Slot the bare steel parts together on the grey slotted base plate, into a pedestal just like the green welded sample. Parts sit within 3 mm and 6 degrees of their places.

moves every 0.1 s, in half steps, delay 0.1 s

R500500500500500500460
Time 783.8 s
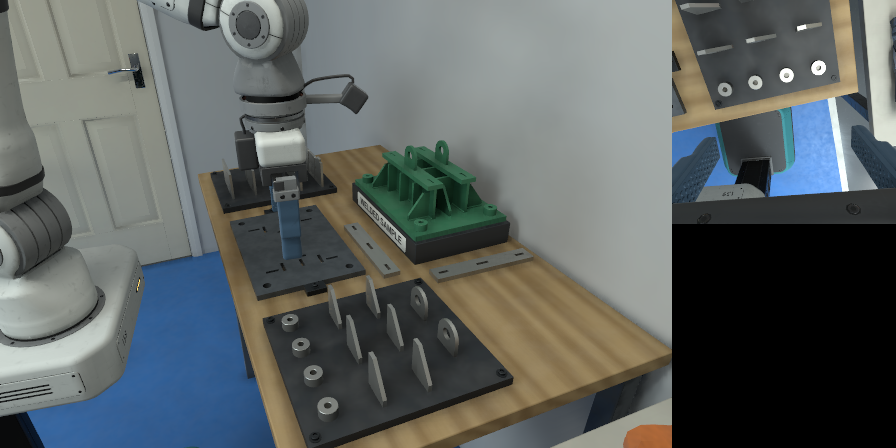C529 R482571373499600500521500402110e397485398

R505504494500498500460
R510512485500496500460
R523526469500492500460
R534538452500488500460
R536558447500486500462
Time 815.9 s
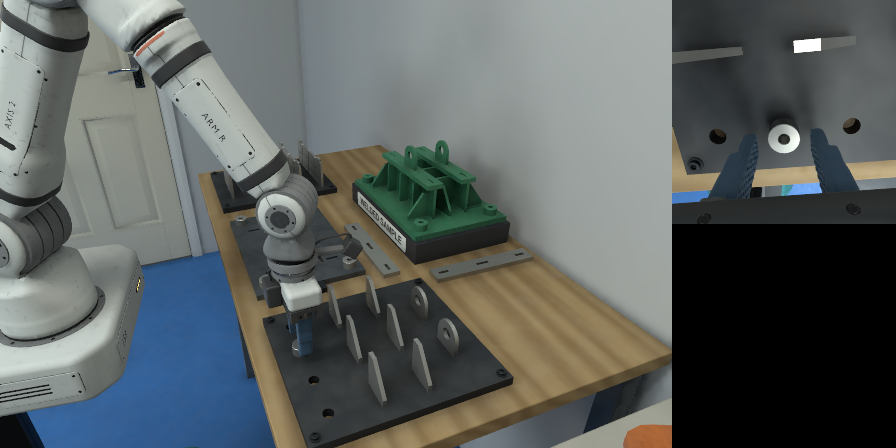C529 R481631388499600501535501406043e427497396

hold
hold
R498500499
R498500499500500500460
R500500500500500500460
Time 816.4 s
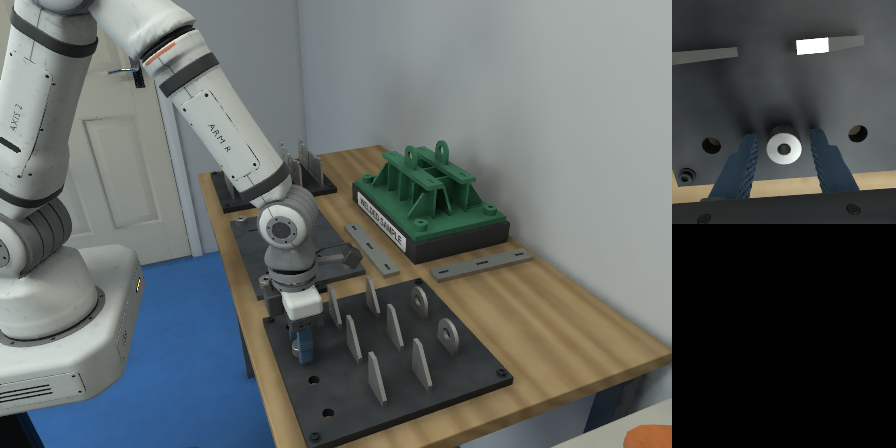C529 R481633387500600500535500406043e428497396

R500500500500500500460
R500500500500500500461
hold
hold
R500498500
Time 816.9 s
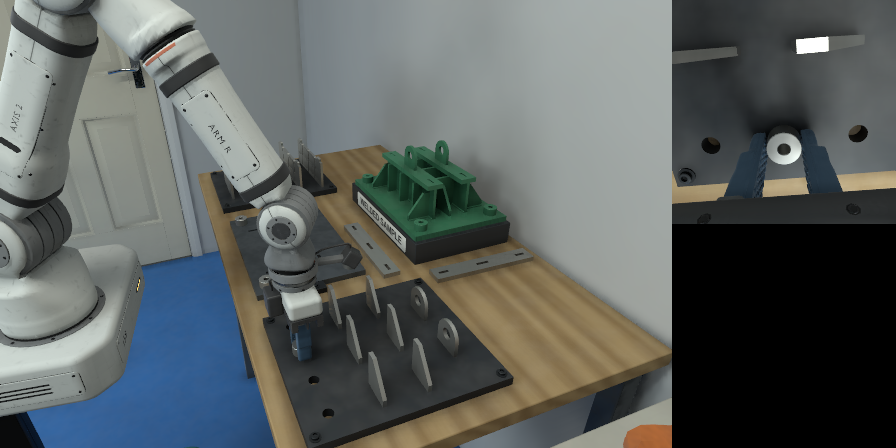C529 R481633388500600500535500406027e428497396

R500496500
R500492500
R500488500
R500484500
R500482500
R500482500
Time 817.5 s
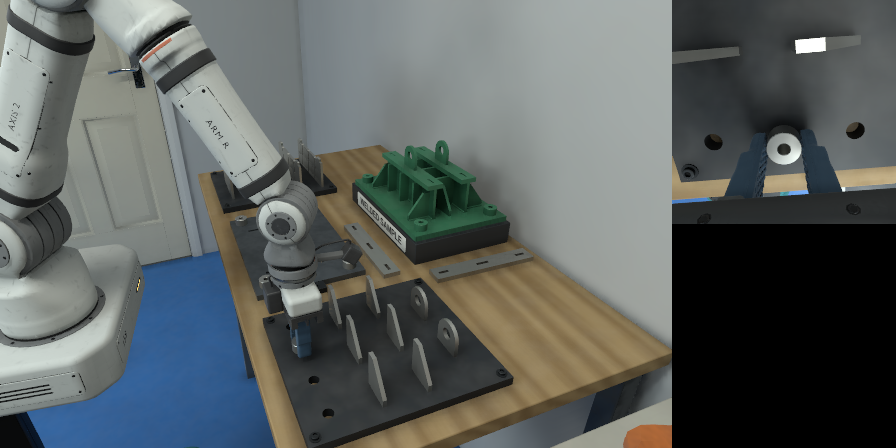C529 R481630388500600500535500406027e426496396

hold
R500496500
hold
hold
R498492513
R499486529
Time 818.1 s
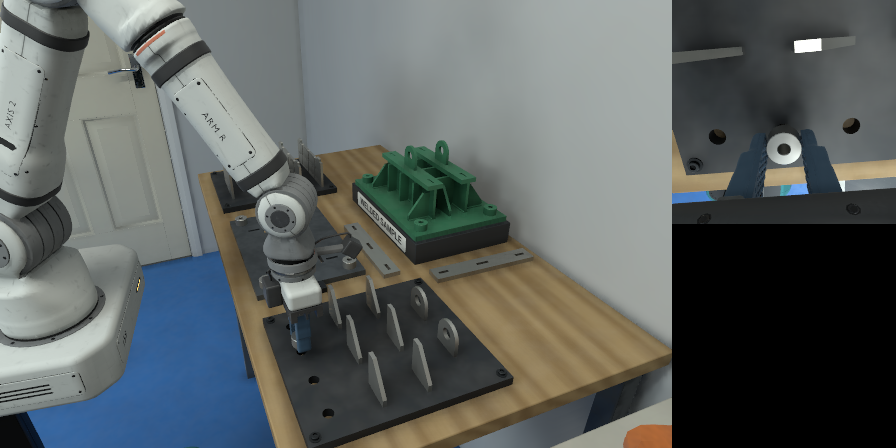C529 R481628388500600500535500406027e425495397

R499484555
R498488580
R498492596
R497494602502500501500
R498494605
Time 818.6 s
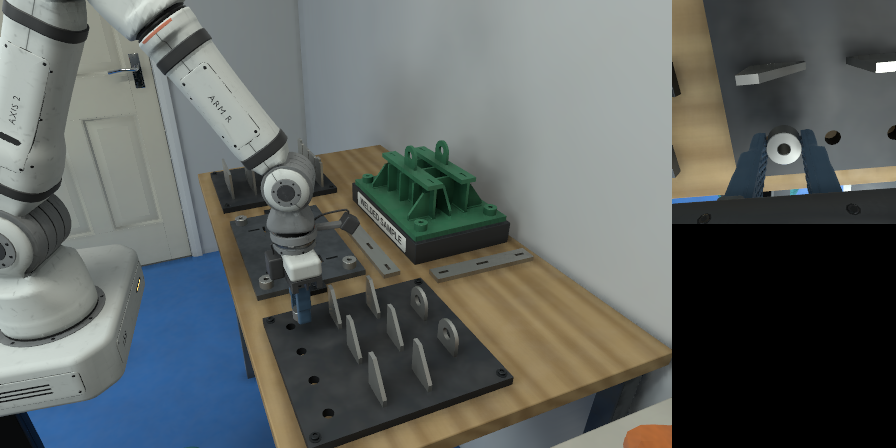C529 R480625405500600499535499406027e422494406

R497496606
R496498608
R496500608
R497500611
R498500614
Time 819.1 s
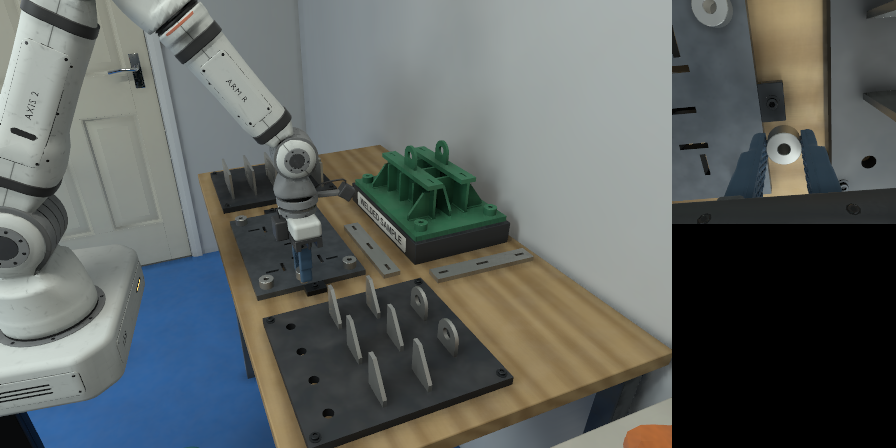C529 R479625435499600499535499406027e422495418

R498500614
R496500613
R496500613
R499500612
R498502609
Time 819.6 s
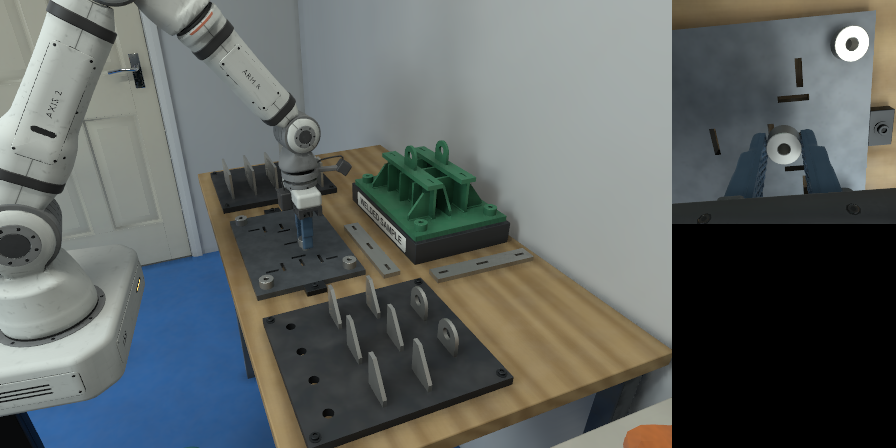C529 R479625464499600499535499406027e424499432

R497502606
R495502606
R497502602
R498504600
R497506597
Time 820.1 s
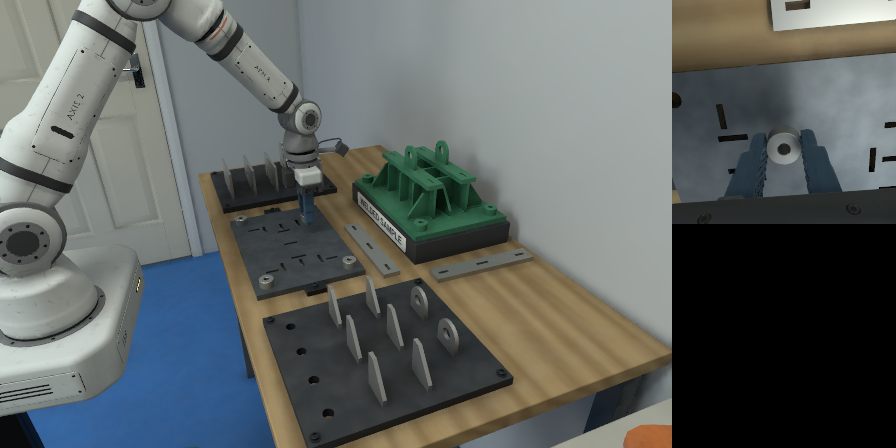C529 R478626491499600499535499406027e425506446

R496508592
R497510584
R499512564
R499514542
R500508518
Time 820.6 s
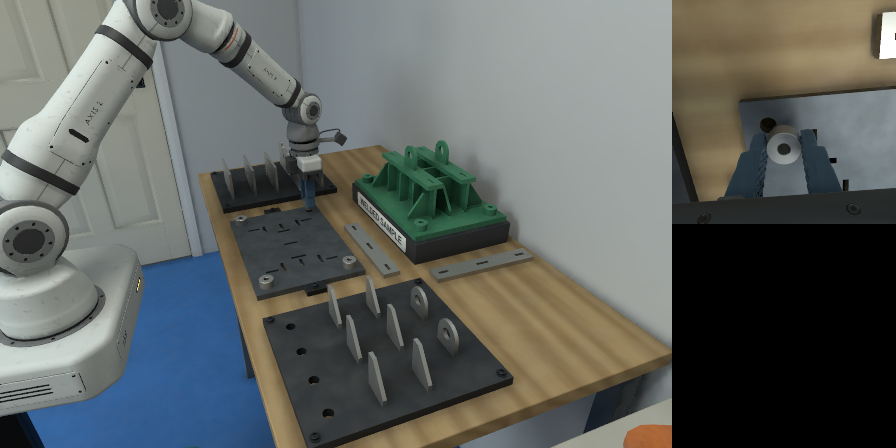C529 R478629510500600499535499406027e427514456

hold
R500498500
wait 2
R500500500
R499502502
R499506502
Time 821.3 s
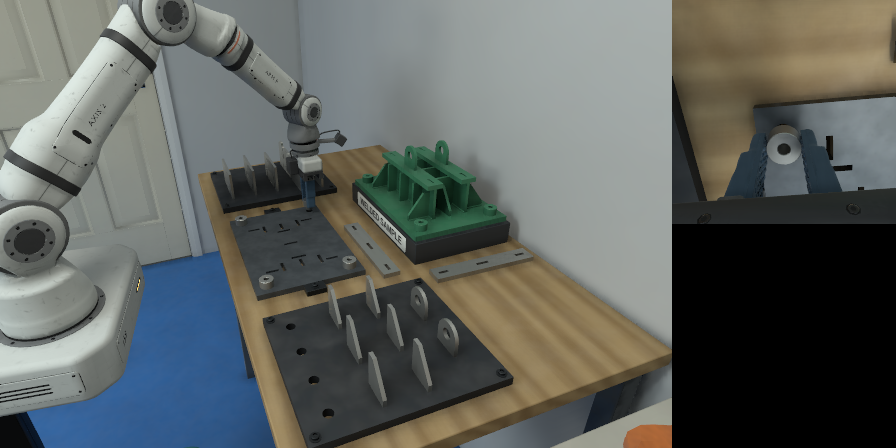C529 R478630511500600499535500406027e427514457

R500508500
R500508500
R500508500
R500510500
R500510500
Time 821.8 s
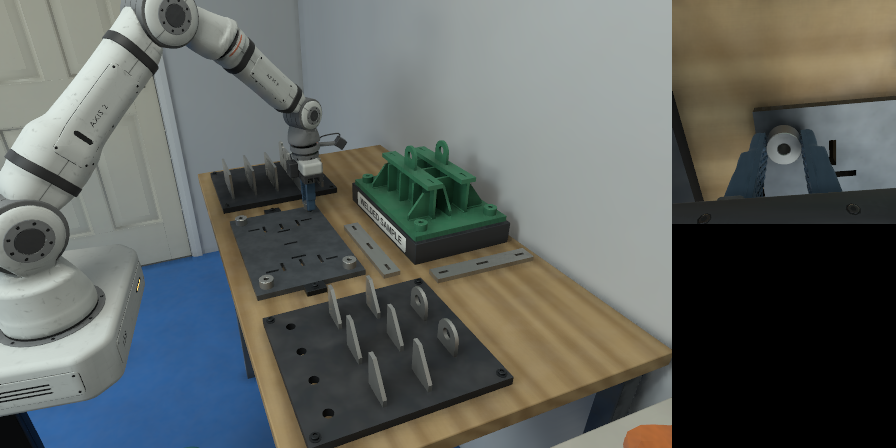C529 R478632511500600499535500406027e428516458

R500508500
R500508500
hold
hold
R500502500502500501513
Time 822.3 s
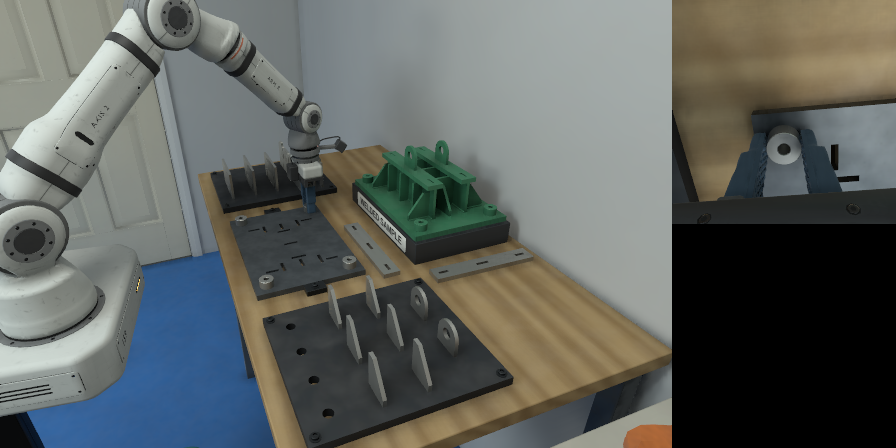C529 R478634511500600499535500406027e428516458

hold
hold
hold
R498496499
R498486499
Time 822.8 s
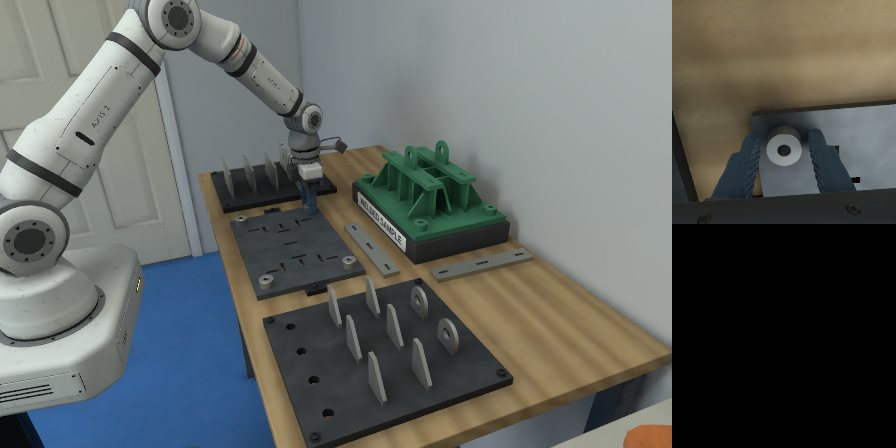C529 R478634511499600500534500406040e428516458

R500470500
R499446506500494500500
R494428515498486499482
R487424538500470500500
R480432557500454500500
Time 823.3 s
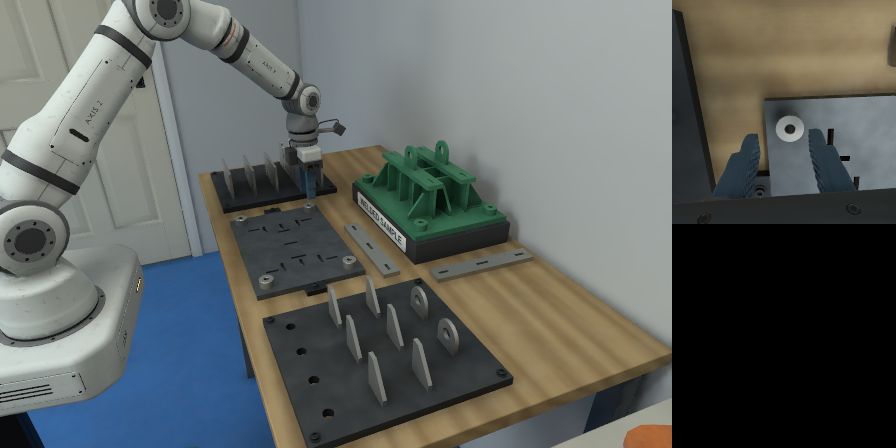C529 R476620514500600500544500410037e424511456

R476446573500440500500
R472460582500432500500
R468474589500428500500
R469482592500426500500
R467488591500426500500
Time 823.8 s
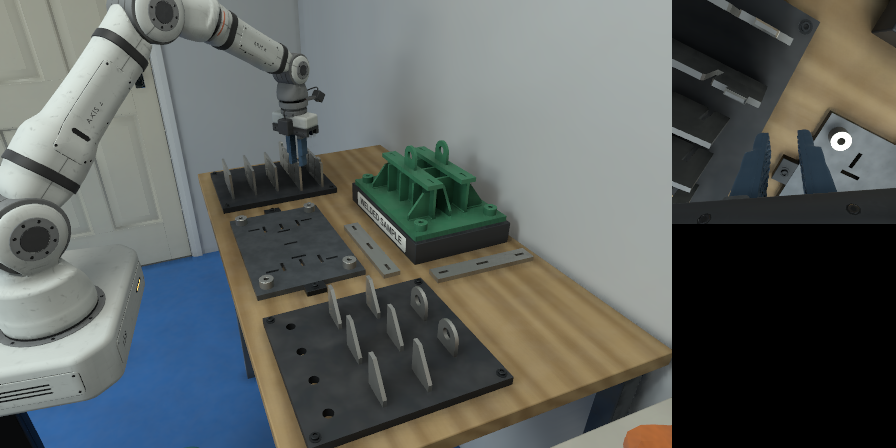C529 R469610535499600500587500451022e420516465

R468490589500426500500
R469492587500428500500
R472496587502430501500
R472500580502434501500
R474504572501440498500
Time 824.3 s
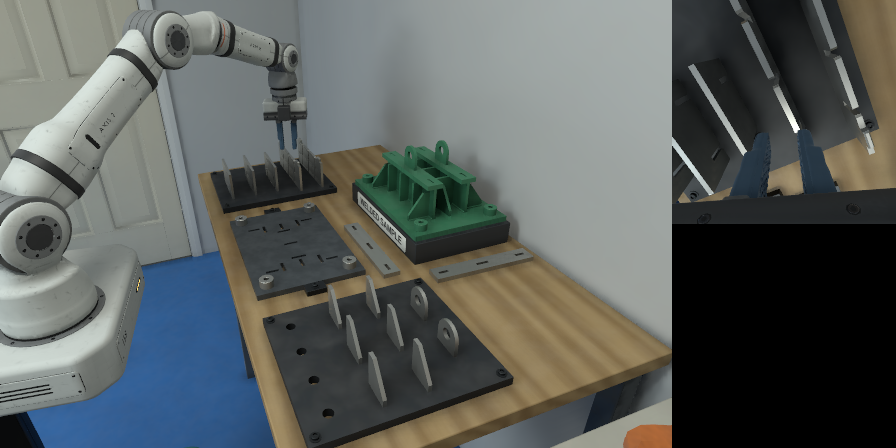C529 R461609559499600499598501517022e418530478

R482510554501456498500
R487514534502472501500
R494510515
R497502505500496500500
hold
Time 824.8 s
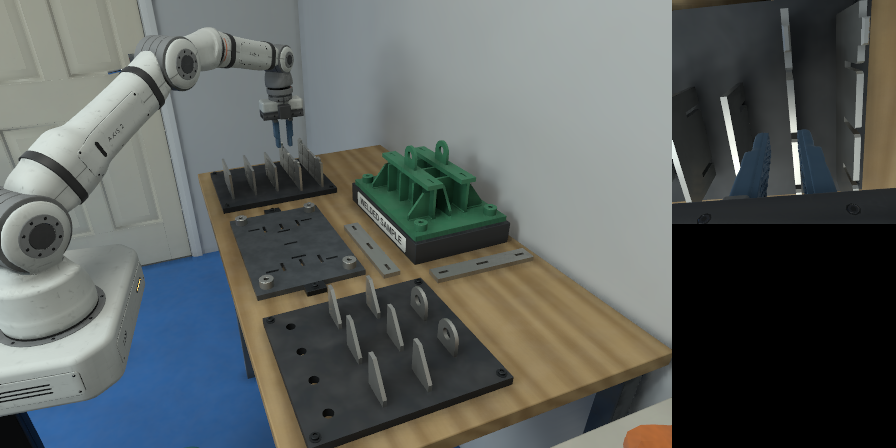C529 R459611566499600499594501535022e417539484

hold
B501500500
B507500500
B517500500
R504502500 B528500500
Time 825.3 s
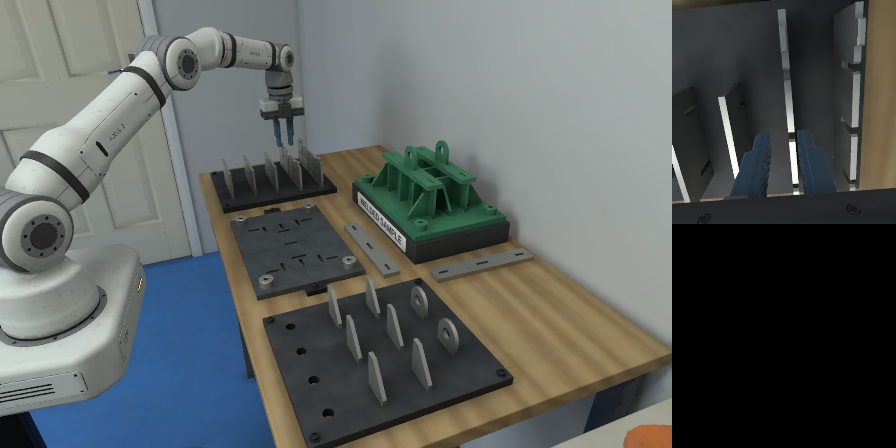C529 R461610566500600499594501535022e420538485

B534500500
B533500500
B527500500
B517500500
hold
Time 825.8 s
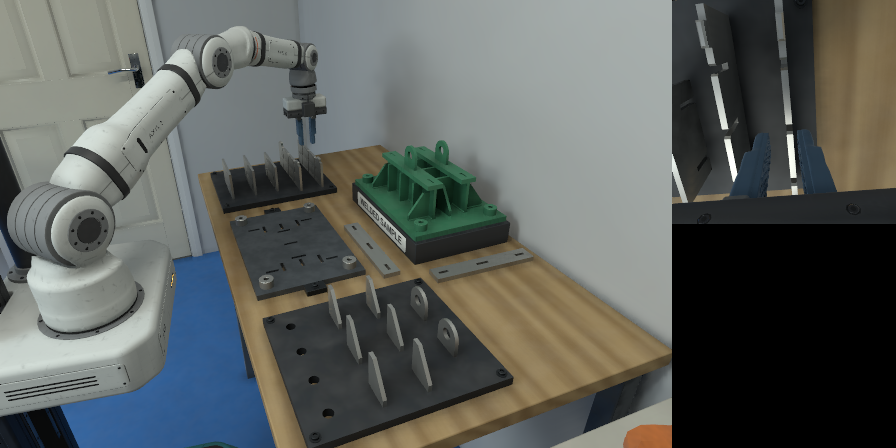C529 R476611569499600499594501535022e434539488

hold
hold
hold
hold
hold
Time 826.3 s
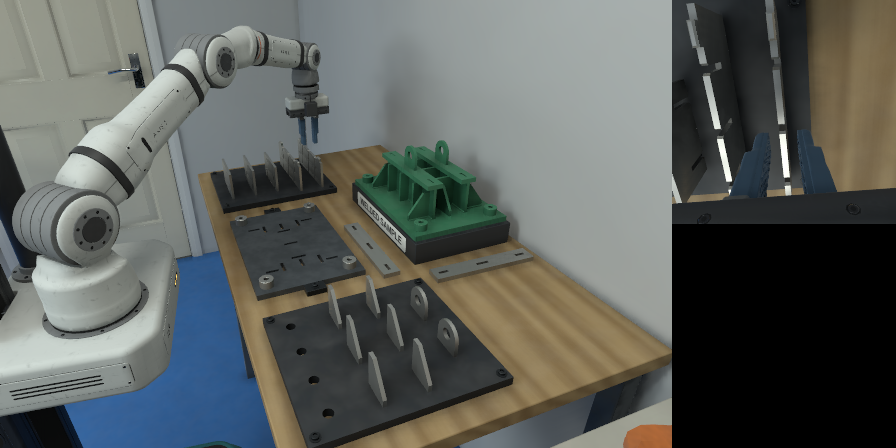C529 R476611570499600499594501535022e435539488

R498510499
R497520501
R496532503
R498540504
R499544502
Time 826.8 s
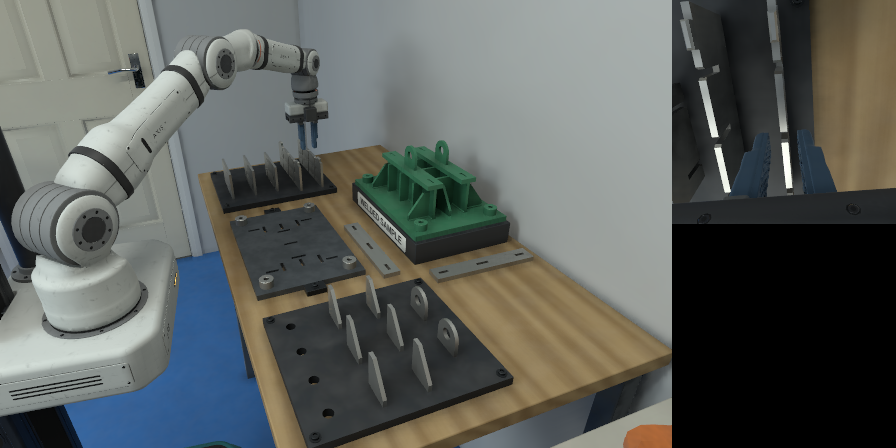C529 R476617570499600499594501535022e435540489

R500542500
R498536499
R500528500
R500514500
hold
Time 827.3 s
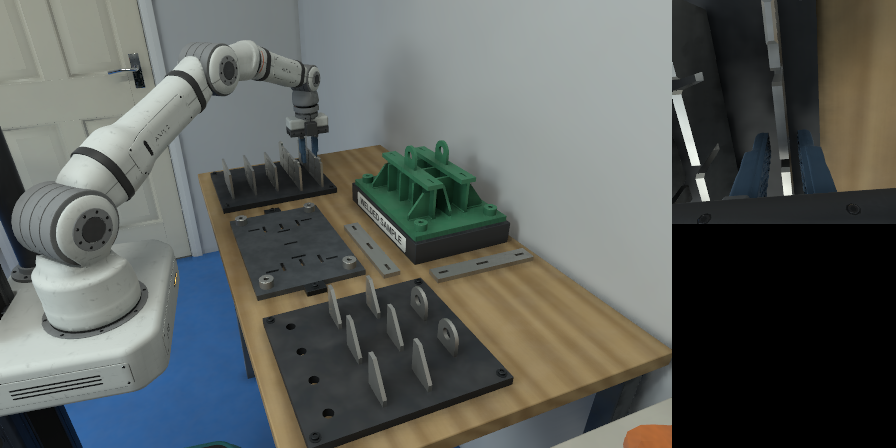C529 R475625570499600499594501535022e435543490

hold
R500500500501500498478
R500500500
R498500499500500500500
hold
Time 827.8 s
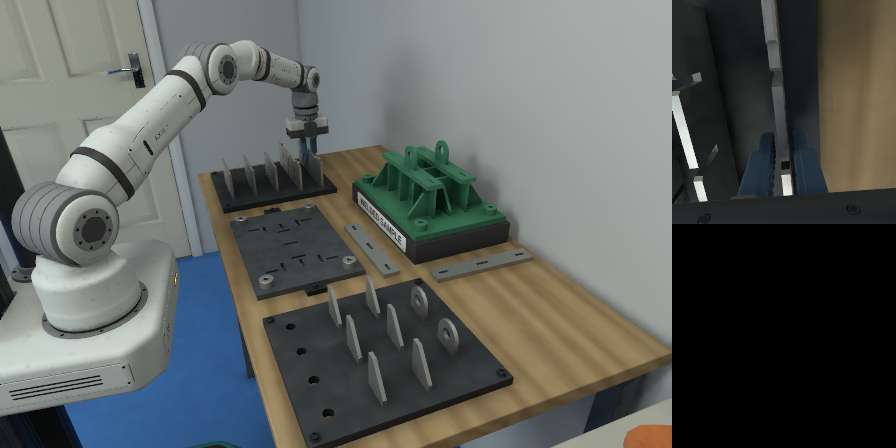C529 R476625570500600500594500535006e435542490

R500500500
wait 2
R498496499
R498494499
R500488500
R500482500
